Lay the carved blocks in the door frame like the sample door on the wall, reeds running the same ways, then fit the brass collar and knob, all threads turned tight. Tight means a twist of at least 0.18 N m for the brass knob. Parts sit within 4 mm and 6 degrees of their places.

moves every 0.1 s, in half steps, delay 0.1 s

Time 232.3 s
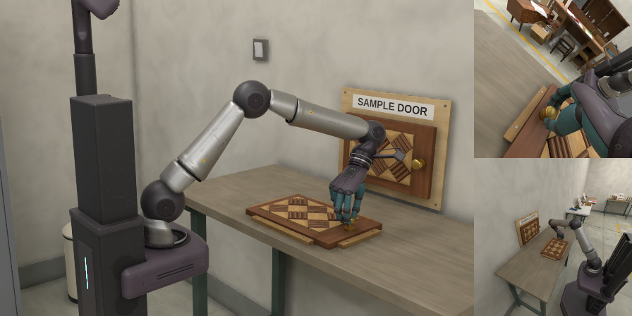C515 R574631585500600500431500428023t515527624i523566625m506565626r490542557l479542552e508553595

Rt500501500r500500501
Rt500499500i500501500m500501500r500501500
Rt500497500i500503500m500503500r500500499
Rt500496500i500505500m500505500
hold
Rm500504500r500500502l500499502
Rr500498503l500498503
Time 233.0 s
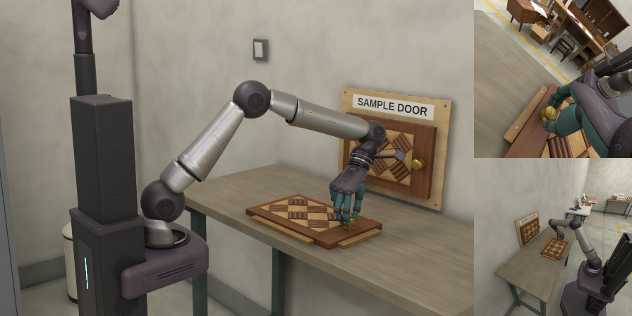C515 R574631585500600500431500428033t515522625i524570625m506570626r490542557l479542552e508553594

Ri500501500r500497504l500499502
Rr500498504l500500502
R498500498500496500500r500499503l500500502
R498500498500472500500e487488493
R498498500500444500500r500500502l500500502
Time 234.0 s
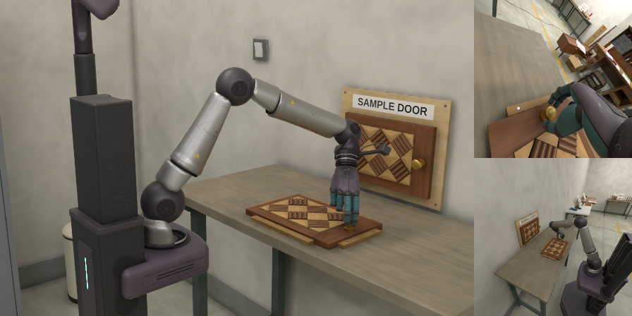C515 R574631585500600500492500400035t515522625i524571625m506572626r490540566l478540559e497544593

R496498500500360500500l501499501
R496498500500360500500
R496498500500362498500
R496498500500374498500
R496498500500390498500
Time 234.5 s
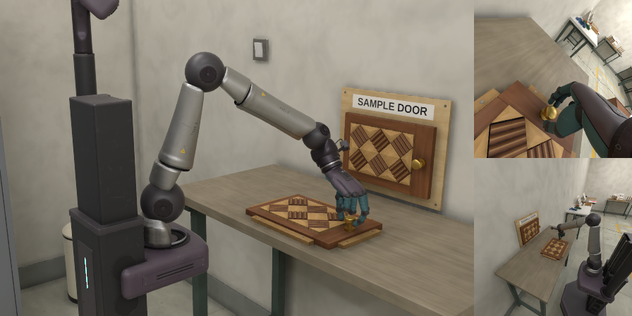C515 R574631585498600500577502437035t515522625i524571625m506572626r490540566l479539560e479534583

R498496498500400498500
R500496496502408496500
R501496494502412496500
R501496494502416496500e503510407
R502498496502412498500
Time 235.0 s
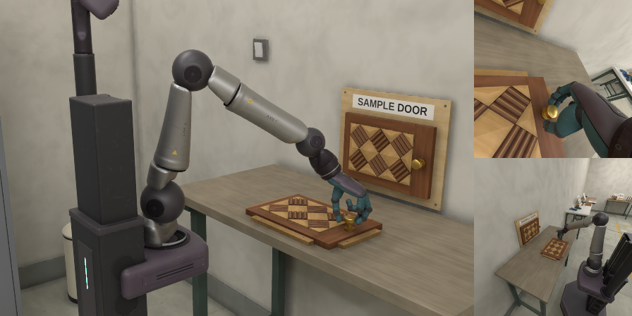C515 R573631585498600499600502500035t515522625i524571625m506572626r490540566l479539560e472532573

R502496498502408498500
R502494498504402500500
R502492498504388500500
R502490498506376499500
R502492496506366499500
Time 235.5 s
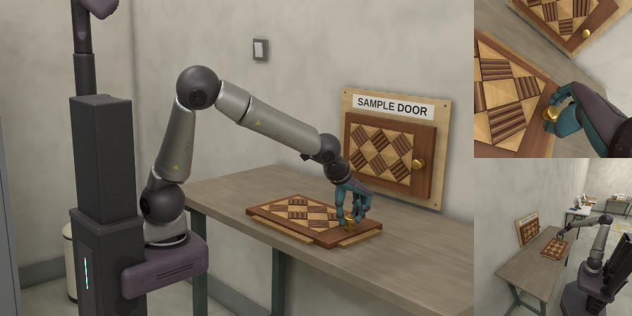C515 R574631585499600497578503563035t515522625i524571625m506572626r490540566l479539560e477539548

R502494496506362499500
R499496494504360500500
R500498496504360502500
R498500496502360502500e623610504
R498502498500364504500t500506500i500495500m500494500
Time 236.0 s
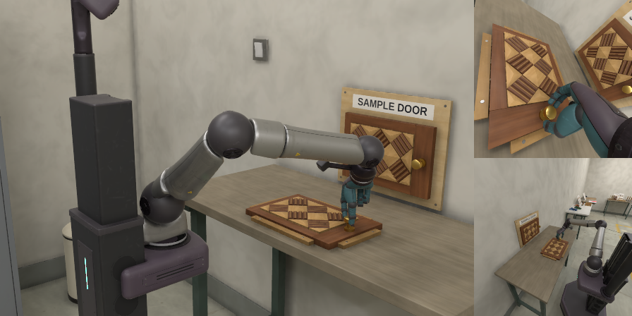C515 R574630585501600499494501600035t515522625i524571625m506572626r490540566l479539560e495561528

R498502498500378504500
R498500498500398504500i500495500
R498500498500432504500t501507498i499497499m500497498l500500499
R496500498498468502500t501510497i499495499m500496498r500500497l500500497
R496500498498510502500t500508498i499497499l501500497
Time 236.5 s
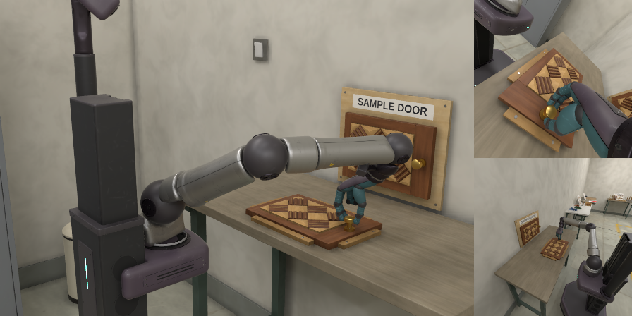C515 R574631585501600500430500571024t515528624i524567625m506566625r490540566l479539559e514576535

R496500498498548502500t500509498i500496499r500500497
R496498498500586500500t500510498i500495499m500496499r500500497l501501497
R498498500500614500500e412444444
R498498500500630500500t502509498i499496499r500500497
R498498500502638500500t502508498i499497499m500497499r500500497l500500498
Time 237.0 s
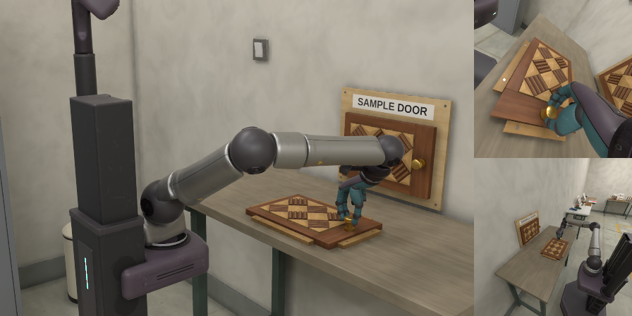C515 R574631585500600499467501594023t514528624i524566625m506566625r490540561l479540555e507571530

R498500500502642500500t502506498l500500498
R496500500502642498500t502505499i500498500r500501498l500501498
R498500500502642498500m500498500
R498500500502638498500t502509498i500497499m500497499r499502499l500501500
R498500498500626498500
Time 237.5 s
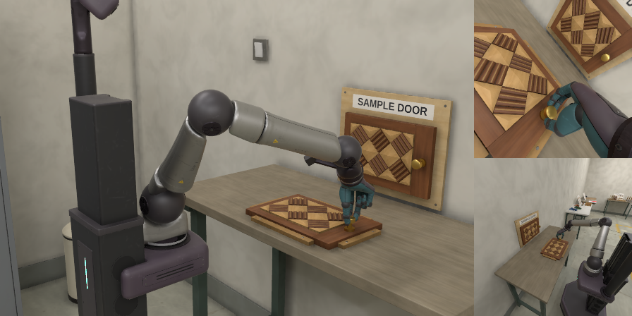C515 R574631585499600499559502581024t514527624i524566625m506566625r490541558l479541552e485551533

R498500498500612498500t502508498i499498499m500498499
R498500498500602496500
R498498500500592496500t502510498i499497499m500497499r500501499l500500499
R498498500500586496500t502512497i499495499m500495499
R498498500500582498500t502514497i499494499
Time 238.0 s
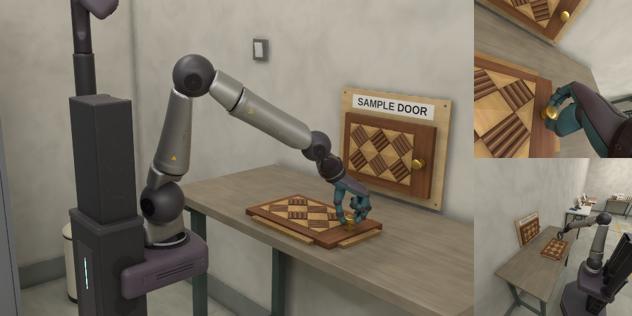C515 R574631585499600499598501519023t515528624i524566625m506566625r490543557l478541552e474534562

R500498500500584498500r500500499
R500498500500588498500t503513497e504500568
R500498498498594498500t503511498i499495499l500501499
R502498498498606498500t503508498i499496499m500496499
R502498498496620498500t502507498m500497499
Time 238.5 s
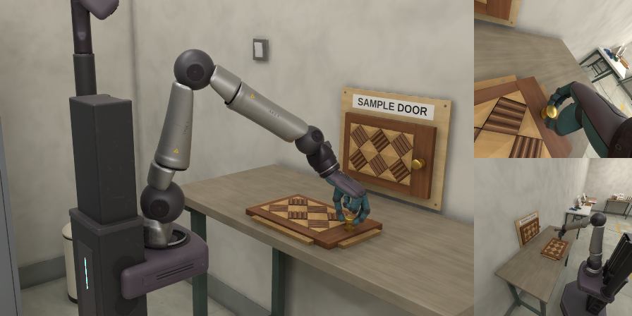C515 R574631585499600501592501461022t515529624i524567625m506566625r490543556l478542551e473532579

R502498498496630498500t501505498i500497499m500498499l501500501
R500498498496638498500t501505499r500500501l501499502
R500498498496640500500i500498500r500499502e595548553
R500498498496642500500t502510498i499497499m500497499r500500501
R500498500498640502500t503512497r500500499l500500499
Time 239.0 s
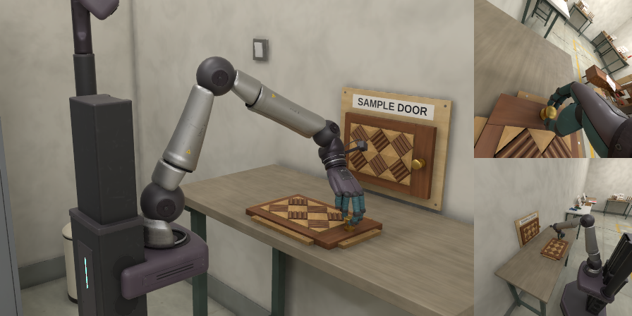C515 R574631585501600501526501403024t514526624i524565625m506565625r490542558l478541552e486537589

R498498500498640502500t503511498
R498498500498630502500i500498500r500501498
R498498498498614502500e579562511
R498498498498582502500t503509498
R498498498500548502500t503508498m500498499
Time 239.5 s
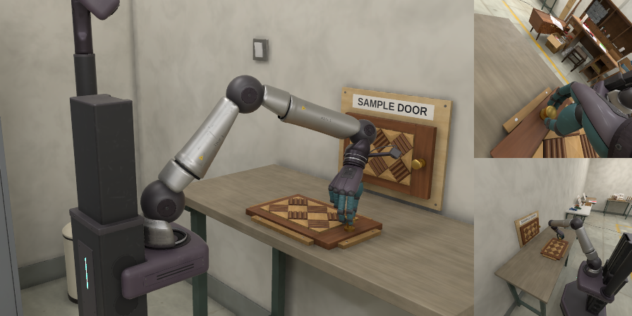C515 R574631585501600500442501419023t514528624i524566625m506566625r490543556l478541551e504550596

R498498498500522502500t503506499i499499500m500499500r500499501
Rt503505499r500499502l501500502
Rr500499503l501499502
Rt503504499m500499500r500499503l501499503
Ri500499500
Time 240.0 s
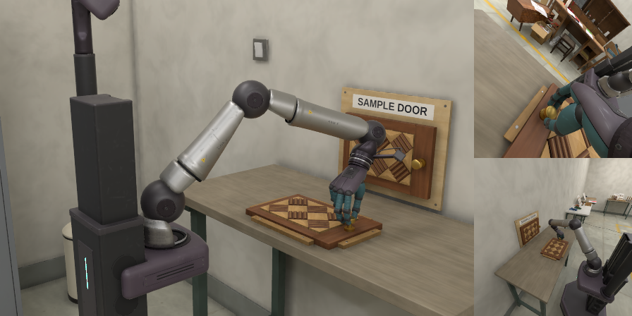C515 R574631585500600500430500428024t515527625i523566625m506566625r490542558l479541553e508553595

Rt501502500i500500499r500500501l500500501
Rt499500500i500501500m500501500r500501498l500501499
Rt499498500i500503500m500503500r500500498
Rt500496500i500505501m500505500r500500498
Rt500495500i500505500m500505500r500499502l500499501
Rr500498503
Rt500499500r500497504l501498503
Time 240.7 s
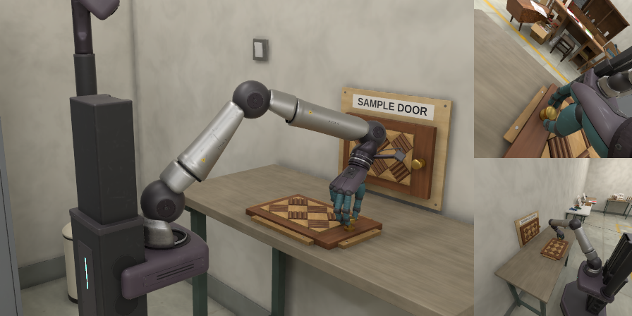C515 R574631585500600500430500428033t515523625i523571626m506570625r490542558l478541553e508553595

Rr500498503l501498503
R498500500500484500500r500500502
R498500500500458500500r500500502l500500502
R498498500500426500500r500500502l500500502
R498498498500396500500r500500502
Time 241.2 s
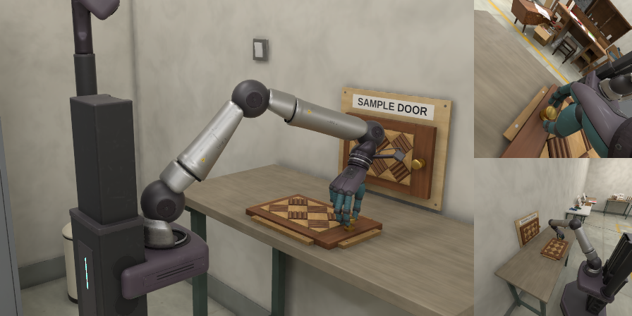C515 R574631585500600500436500423035t515522625i523572625m506572625r490539563l479538557e507552595

R498498498500376500500e418436478
R498498500500366500500r500501501l500501501
R498498500498362500500
R498498502498360500500r500501501
R496498502500358500500
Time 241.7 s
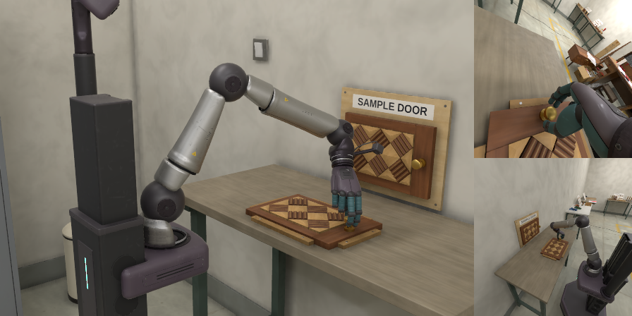C515 R574631584500600500511500401035t515522625i523572625m506572625r490540565l479539559e491540592

R496498502500358498500
R496498500500368498500
R496498500500382498500
R498498498500396498500
R498496498502404498500
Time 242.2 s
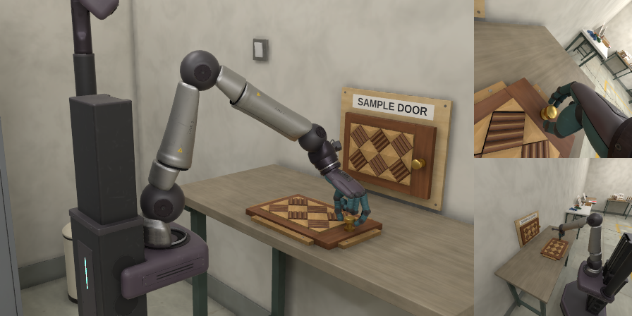C515 R574631585498600500587501450035t515522625i523572625m506572625r490540566l479539559e475533582

R500496496502412498500e489500431
R502496496502416498500
R502496496502416498500
R502496496502412498500
R502494498504408498500
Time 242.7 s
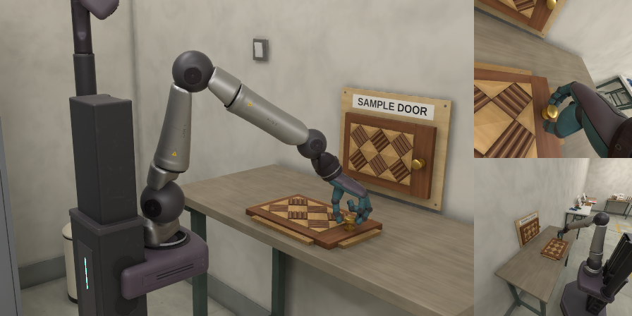C515 R573632585498600499599502510035t515522625i523572625m506572625r490540566l479539559e473533569

R502494498504400498500
R502492498506388497500e549580337
R502492498506374499500
R502492496506366499500
R502494496504362500500
